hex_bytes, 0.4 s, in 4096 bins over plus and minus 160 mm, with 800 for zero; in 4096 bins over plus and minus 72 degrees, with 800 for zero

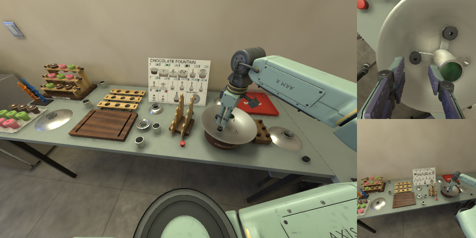R 205 375 372, 0 100 1, 68 0 74, 37. Base. Camera 549, 0 71 70, 100 0 0

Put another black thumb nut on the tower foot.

50EA0F6F27FF7DF6A3A9D800800800
